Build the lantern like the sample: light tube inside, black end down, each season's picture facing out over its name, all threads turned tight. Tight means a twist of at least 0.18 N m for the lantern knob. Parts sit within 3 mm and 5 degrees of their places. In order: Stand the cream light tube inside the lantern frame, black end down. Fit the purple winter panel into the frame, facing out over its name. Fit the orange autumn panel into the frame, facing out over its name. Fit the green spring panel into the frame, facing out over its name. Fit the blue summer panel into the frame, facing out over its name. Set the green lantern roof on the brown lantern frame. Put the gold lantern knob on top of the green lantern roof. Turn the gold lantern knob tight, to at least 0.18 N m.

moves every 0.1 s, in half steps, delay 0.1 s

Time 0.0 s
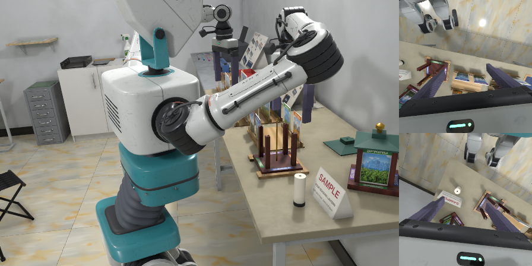C523 R560594492500600500457500591128e553538418 L520592592500600500457500590128e446531604

hold
B500500502
B500500509
B500500518
B500500526
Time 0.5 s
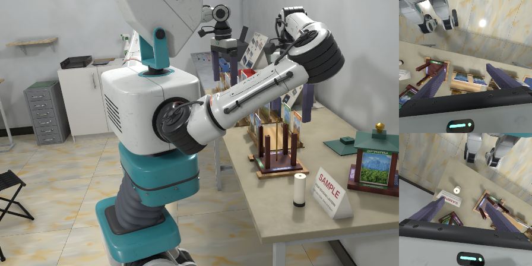C523 R560594494500600500456500590128e554538419 L518592593500600500456500590128e444530604

R500500502 L498500502 B500500534
B500500542
B500500550
B500500557
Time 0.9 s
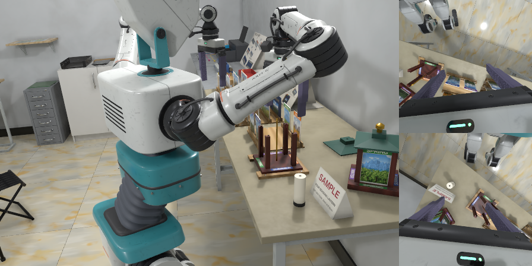C523 R558594506500600500446500584128e559538430 L505592600500600500446500584128e432531602

R500500502 B500500563
B500500567
L498500502 B500500572
B500500576
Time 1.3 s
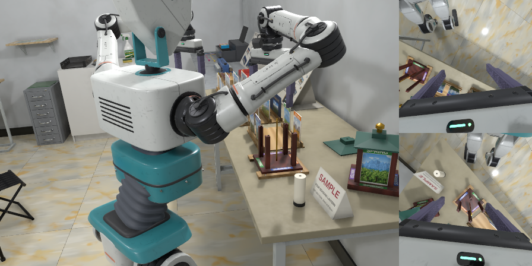C523 R551594527500600500431500572128e567538452 L480592608500600500430500572128e409531597

B500500578
B500500580
B500500581
B500500581
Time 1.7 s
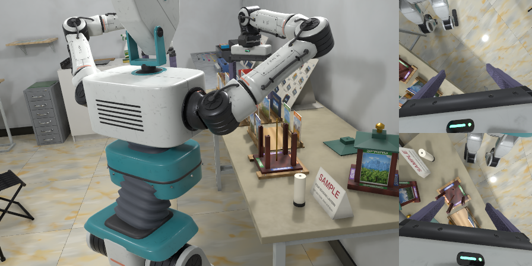C523 R537594550500600500415500553128e571538480 L449592612500600500415500553128e383531584

B500500580
B500500578
B500500574
B500500570
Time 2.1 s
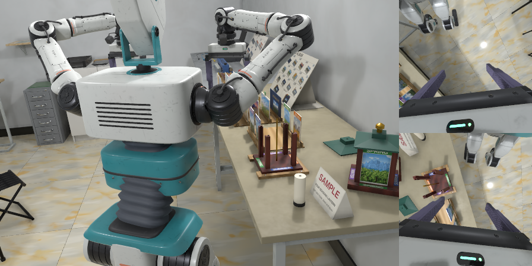C523 R518594569500600500405500531128e568538510 L417592608500600500405500531128e360531564

B500500566
B500500561
L502500500 B500500554
B500500547
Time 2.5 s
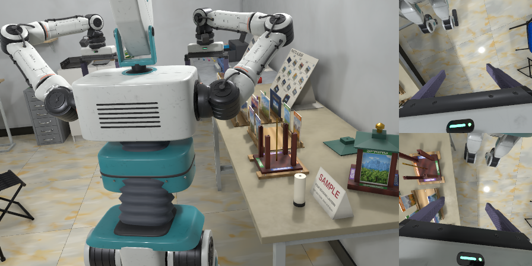C523 R499594580500600500401500512128e560538533 L393592599500600500401500512128e345531544

B500500540
B500500532
R500500498 B500500524
R502500498 L502500500 B500500515
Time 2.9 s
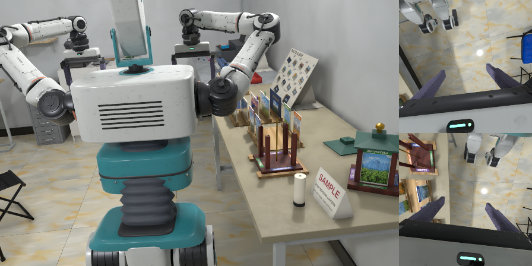C523 R488594585500600500400500500128e552538546 L381592592500600500400500500128e338531531

hold
B505500501
L502500500 B514500500
B525500500
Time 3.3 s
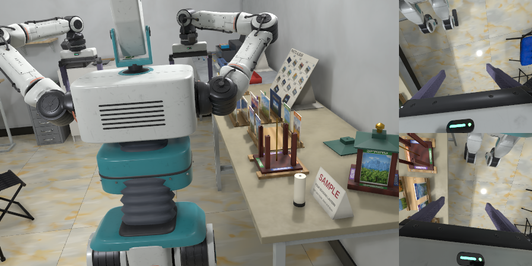C523 R486593587500600500400500499128e551538550 L379592591500600500400500499128e337531529

B536500500
B545500500
B553500500
B559500500
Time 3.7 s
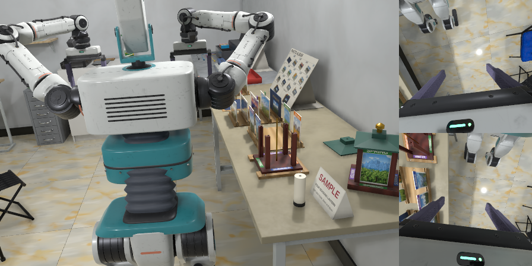C523 R486594604500600500400500499128e551538564 L379592608500600500400500499128e337530543

B563500500
B565500500
B565500500
B564500500
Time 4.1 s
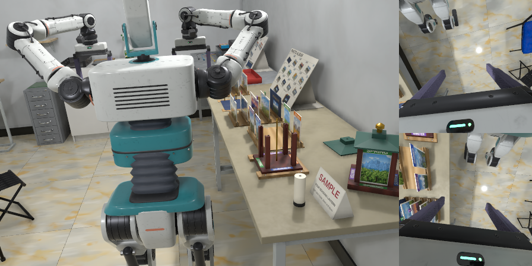C523 R486594632500600500400500499128e550538591 L378592637500600500400500499128e337530571

B561500500
B556500500
B549500500
B541500500
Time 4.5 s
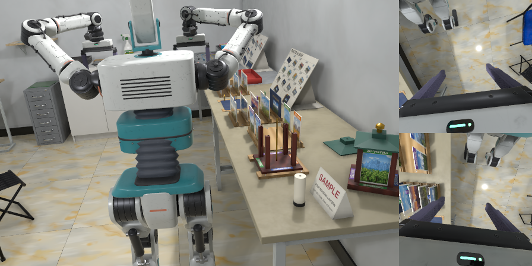C523 R485594658500600500400500499128e550538618 L378593663500600500400500499128e336530598

B532500500
B522500500
B511500500
B503500499
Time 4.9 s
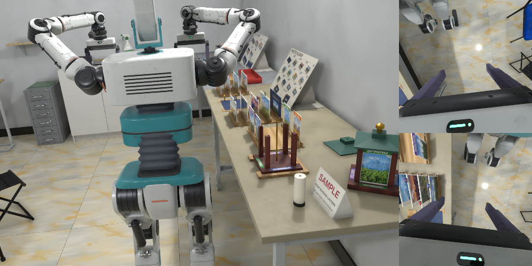C523 R485594671500600500400500499128e550538633 L378593676500600500400500499128e336530613

B500500493
B501500486
B503500478
R502500500 L502500502 B505500471
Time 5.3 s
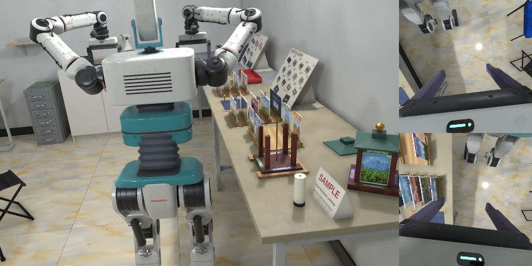C523 R488594670500600500400500502128e551538632 L381592678500600500400500502128e337530616

B506500464
R502500500 B507500458
B508500452
B508500446
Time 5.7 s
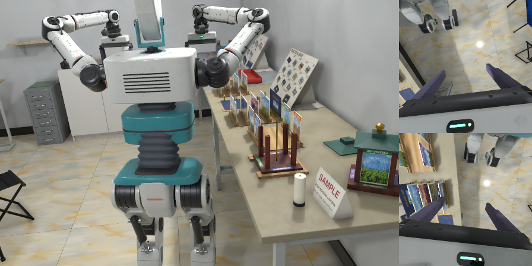C523 R500594667500600500401500513128e558538623 L395592688500600500401500513128e343530630

L502500500 B509499440
R500500498 L502500500 B509499435
R502500498 B510499431
B511499428
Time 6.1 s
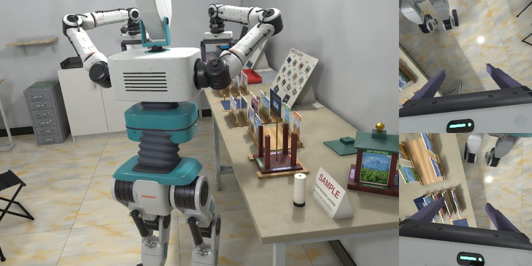C523 R519594660500600500405500532128e566538606 L419592700500600500405500532128e357530652

B511500425
B511500422
B512499419
B512499418
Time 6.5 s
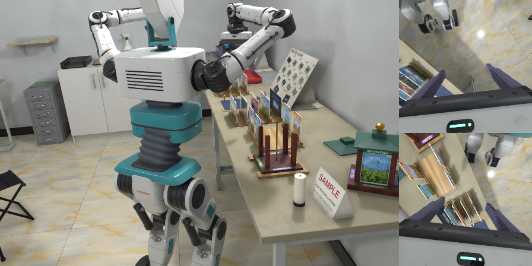C523 R539594646500600500415500553128e573538583 L451592708500600500415500553128e379530675

B512499417
B512499417
B512499417
B512499418
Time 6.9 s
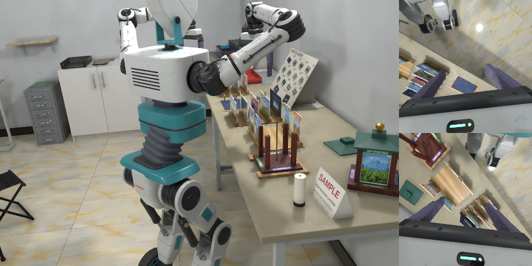C523 R557594626500600500431500573128e574538557 L487592708500600500431500573128e409530695

B512499420
B512499423
B511499426
B510499429
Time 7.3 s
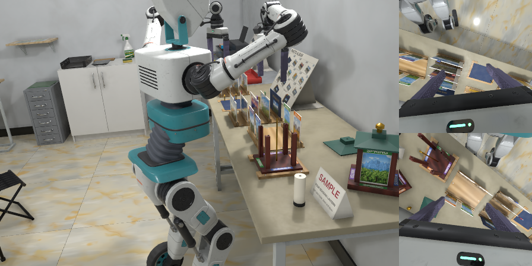C523 R569594603500600500451500587128e568538532 L521592700500600500451500587128e443530706

B510500433
B509500438
B508500443
B508499448
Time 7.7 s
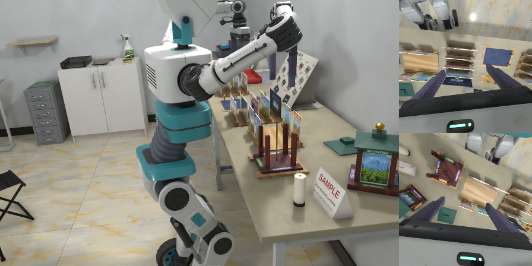C523 R574594583500600500469500595128e559538512 L547593687500600500469500595128e472530708

B507499454
B506500461
R500500502 B505500467
L498500502 B504500474
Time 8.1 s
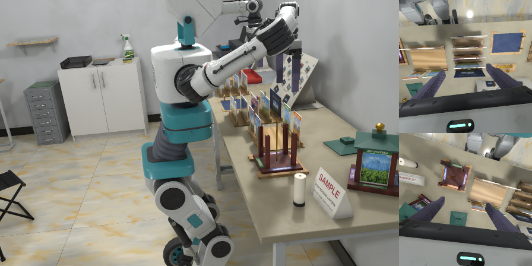C523 R575594569500600500482500598128e550538500 L562592676500600500482500598128e492530707

B502500481
B501500488
R500500502 L497500503
R500500502
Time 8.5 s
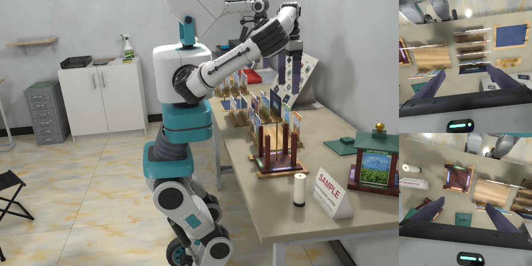C523 R575594564500600500487500599128e546538495 L567592671500600500487500599128e500530705

hold
hold
hold
R499510475501502504460 L494500517
R499524449500504508460 L487500538
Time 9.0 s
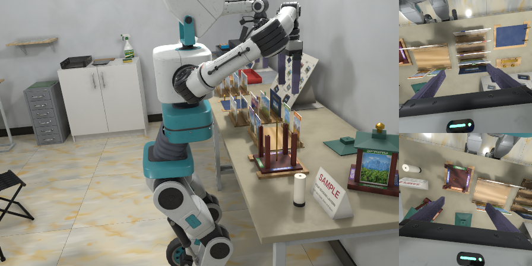C523 R575594564500600500487500599128e546538496 L567593671500600500487500599128e500531705

R500538418501506515460 L476500564
R499546395502508519500e472544430 L470500581
R497548385502508521500 L474500570
R497548385500508520460 L483500548
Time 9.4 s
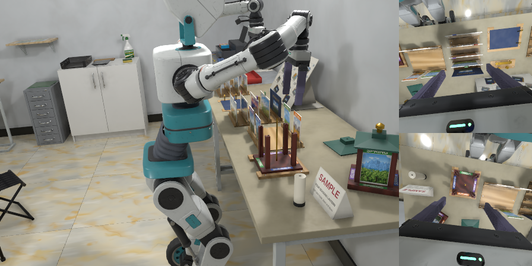C523 R575601547490599502492497600109e542546483 L562593684500600500487500599128e493535712

R499550385498508520478 L492500525
R499550385498508520500
R499550385498506520500e470530467
R499550385498508520500
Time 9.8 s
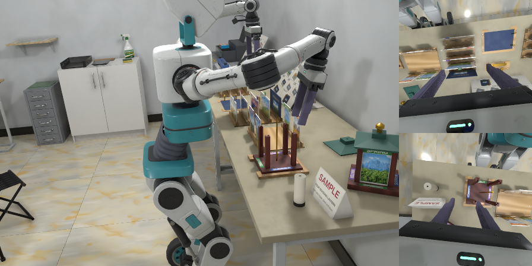C523 R574612522475597503498496600066e535556472 L560593691500600500487500599128e489537714

R499546385498508520500 L500500500
R499548385496506520500
R496552387496506520500
R492554396496508520500
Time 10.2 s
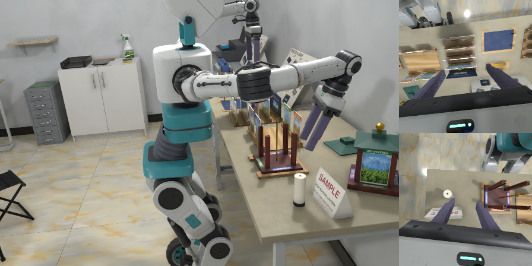C523 R574623497460591504504497600066e531563467 L560592691500600500487500599128e489537714

R488550434497506514500
R485540474496502507500
R489522494
hold
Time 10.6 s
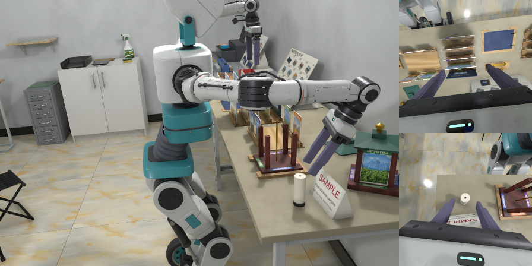C523 R571633482450586505509499600066e531567466 L560592691500600500487500599128e489537714

hold
hold
hold
R493512503e495498497
R485526503e489498494
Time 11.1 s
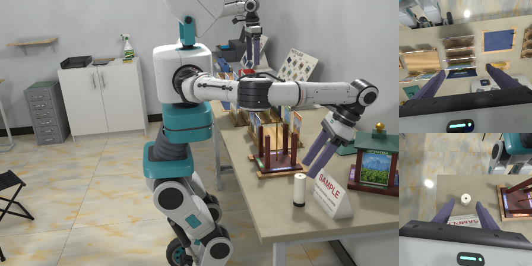C523 R571634481450587504509500600066e531568466 L560593691500600500487500599128e489537714

R475540501e482508488
R471550502
R473546502
R481532502
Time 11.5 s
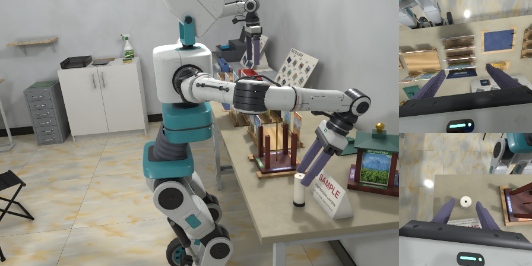C523 R566642482450587504509500600066e528569464 L560593691500600500487500599128e489537714

R489516502
hold
R500500500
R500500500500500500460
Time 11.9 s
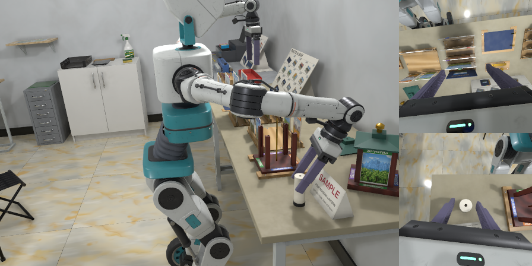C523 R563647482450587504509500600066e526571463 L560593691500600500487500599128e489537714

R500500500500500500460
R500500500500500500460
R500500500500500500460
R500500500500500500461
hold
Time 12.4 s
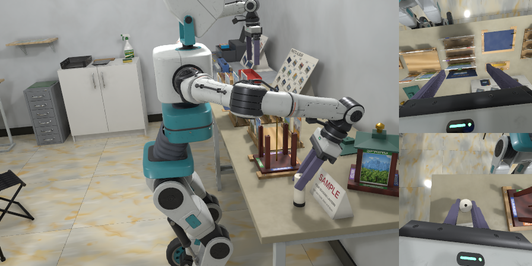C523 R563647482450587504509500600032e526571463 L560593691500600500487500599128e489537714

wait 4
R500474500
R501446504
R501418525500496500500
R497404549500494500500
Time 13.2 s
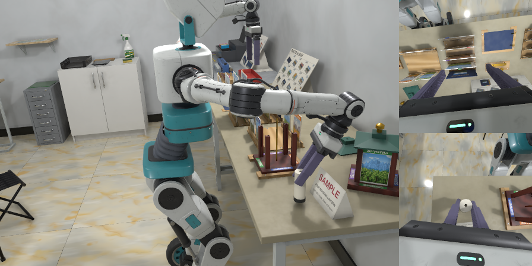C523 R564641482450587504509500600032e525570462 L560593691500600500487500599128e489537714

R495404571500492500500
R494414585502492502500e524458522
R493426595502494502500e532450530
R494432603502494502500e535454534
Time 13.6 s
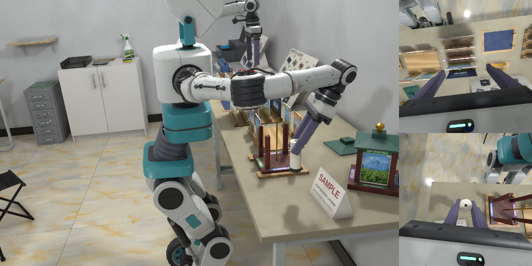C523 R563621497451587501503500600032e527563465 L560593691500600500487500599128e490537714

R493438607502494502500e540456542
R495440607502494500500
R495440607502494500500e539448556
R495440607502494500500e537440565
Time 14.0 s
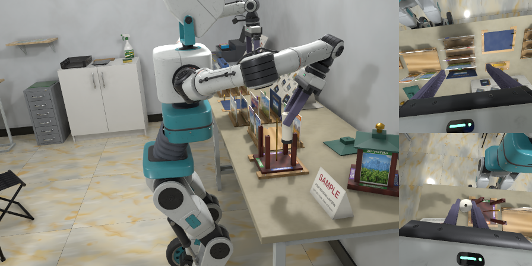C523 R561607519450587498498500600032e536553474 L560593691500600500487500599128e490537714

R494444609502494500500e535446571
R493452605502494500500e535458571
R496484573502496500500
R498516538502498500500
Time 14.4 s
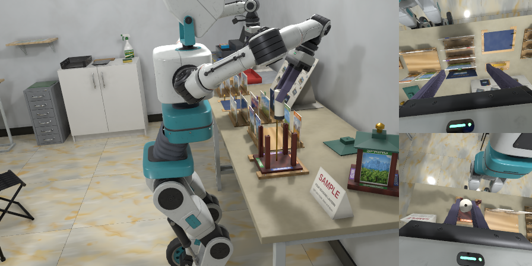C523 R559595543450587496492500600032e543541489 L560593691500600500487500599128e490537714

R499520512
R502508502500500500500
hold
hold
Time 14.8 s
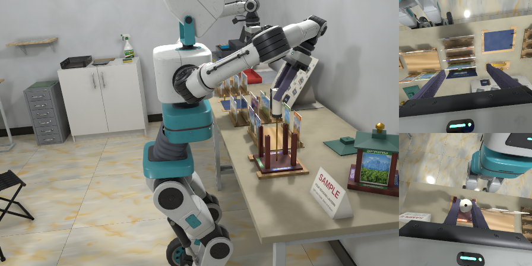C523 R559597548450587496491500600032e546542492 L560593691500600500487500599128e490537714

R502506500
R502510500
R502516500
R500522500
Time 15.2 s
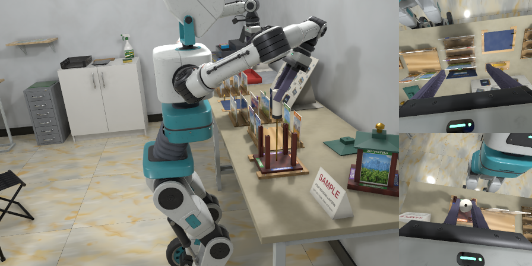C523 R559598548450587495491500600032e546542492 L560593691500600500487500599128e489537714

R500540500
R500558500e507518495
R500570500e507522495
R500574500e509526496
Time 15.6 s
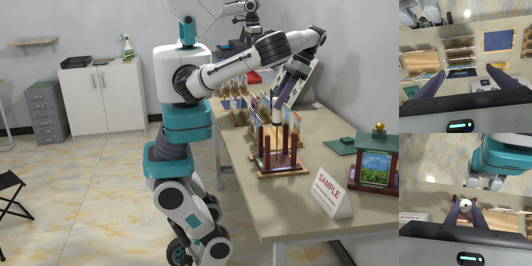C523 R559607548450586495491500600032e547545491 L560592691500600500487500599128e489537714

R500576500e511530496
R500576500e511530496
R502576500e512530501
R502574500e512528503
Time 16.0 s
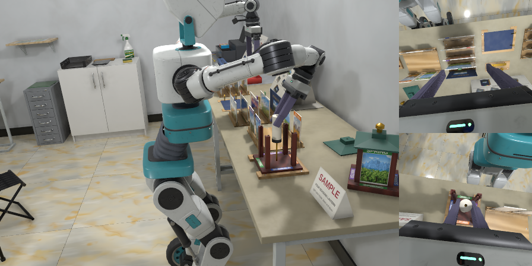C523 R559624548450586495491500600032e550552491 L560592691500600500487500599128e489537714

R500568500
R500558500
R500542500
R500524500
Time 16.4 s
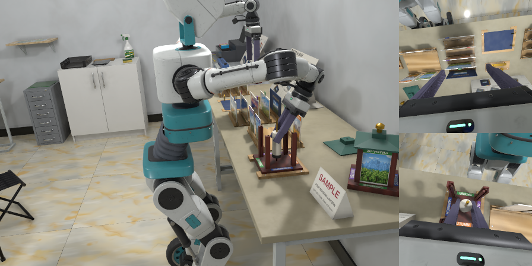C523 R559639548450586495491500600032e553558492 L560593691500600500487500599128e489537714

R500510500
hold
hold
R500500500502500500514
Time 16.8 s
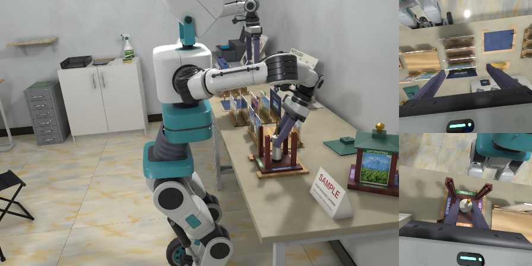C523 R559642548450587495491500600032e553560492 L560593691500600500487500599128e489537714

hold
hold
hold
hold
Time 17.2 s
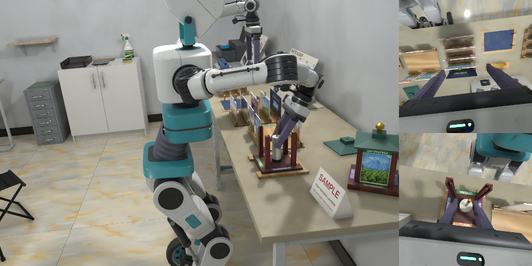C523 R559642548450587496491499600046e553560491 L560593691500600500487500599128e489537714

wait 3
R500478500
R500450500
R500418500e486460497
R502394500498500500500e484450500
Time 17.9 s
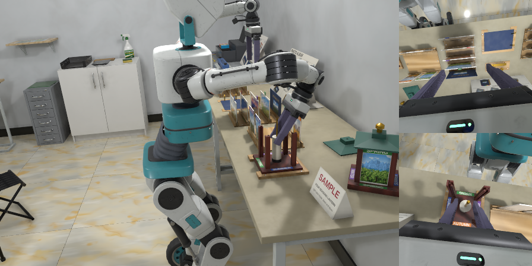C523 R559637548450587496491499600046e552558491 L560593691500600500487500599128e489537714

R501386506493512494500e479446502
R500398508488522491500
R499438506491516494500e492482500
R500480502e507520495
